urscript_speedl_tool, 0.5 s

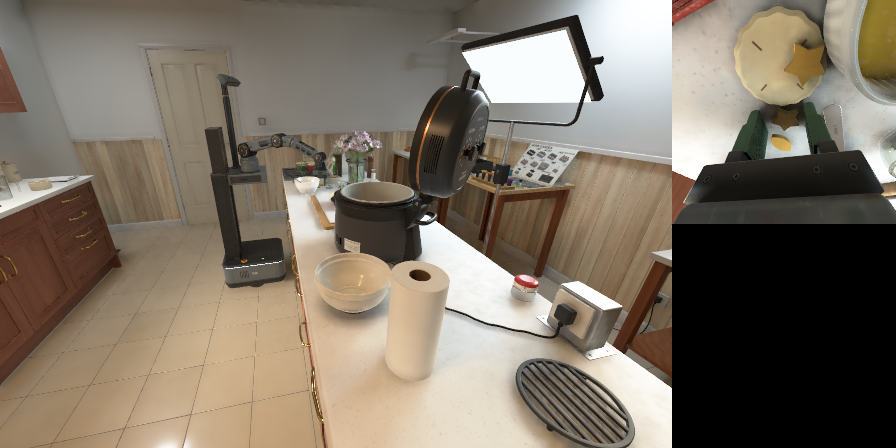R -115 531 1963, 0 100 1, 100 0 -5, 46. Base. Camera 545, 0 40 92, 100 1 0

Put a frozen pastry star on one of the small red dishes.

speedl(in_tool([0.000, 0.000, 0.001, 0.00, 0.00, 0.00]), a=5)
rq_move(189)
set_base([0.000, 0.000, 0.000])
